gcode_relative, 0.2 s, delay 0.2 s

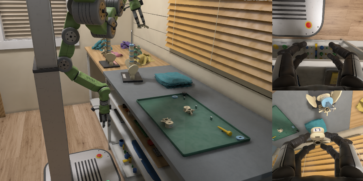R 488 243 1148, 33 -14 -93, 37 93 0, 36, tips 18 -26 147, 18 26 147, -18 15 144, -18 -15 144. L 208 190 478, 0 0 -100, 0 100 0, 59, tips 18 38 146, 18 -38 147, -18 -38 147, -18 38 147. Base. Camera -92 -1198 1320, 33 86 -39, 94 -35 2

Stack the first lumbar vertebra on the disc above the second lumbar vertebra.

T1 G91 G1 X-9.5 Y19.2 Z5.9 A0.3 B-0.3 C2.8 S19.6
T1 M100 (thumb) 0.0 4.2 -2.1
T1 M100 (index) 0.0 -5.0 -3.0
T1 M100 (middle) 0.0 -4.5 -1.8
T1 M100 (ring) 0.0 4.9 -2.1
T2 G91 G1 X0.0 Y0.0 Z0.0 A0.0 B0.0 C0.0 S59.5
